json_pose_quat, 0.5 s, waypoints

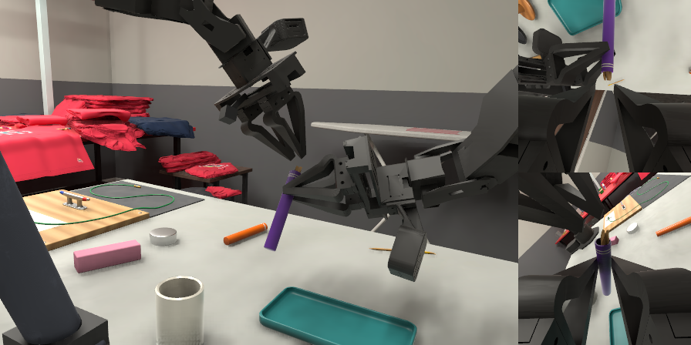R 293 -42 135, -17 95 -27, 82 -2 -57, 14. L 314 -31 188, 36 -49 -79, 49 82 -28, 22. Camera -141 -219 256, 87 45 -20, 47 -88 3
{"right": {"position": [0.293, -0.042, 0.135], "rotation": [0.563, -0.677, -0.418, -0.225], "gripper": 0.014}, "left": {"position": [0.314, -0.031, 0.188], "rotation": [0.245, 0.211, 0.923, -0.207], "gripper": 0.022}}

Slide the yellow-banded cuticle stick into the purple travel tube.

{"right": {"rotation": [0.563, -0.676, -0.419, -0.226], "gripper": 0.010}, "left": {"position": [0.384, -0.050, 0.200], "rotation": [0.279, 0.287, 0.893, -0.208], "gripper": 0.021}}
